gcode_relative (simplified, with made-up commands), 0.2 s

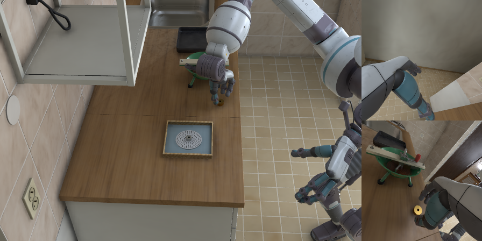R 559 -388 46, 1 0 -100, -86 -50 -1, 49, tips 21 24 153, 33 94 154, 9 92 154. L 622 199 219, 67 -46 -59, -45 -88 17, 119, tips 21 14 152, 30 -130 154, 6 -130 154. Base. Camera 1248 831 1216, -28 -67 -68, -91 41 -3

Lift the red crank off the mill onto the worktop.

T1 G91 G1 X-0.4 Y-0.4 Z6.0 A0.0 B0.0 C0.0 S56.7
T1 M100 (thumb) 0.0 -1.2 0.0
T1 M100 (middle) 0.5 1.3 -0.1
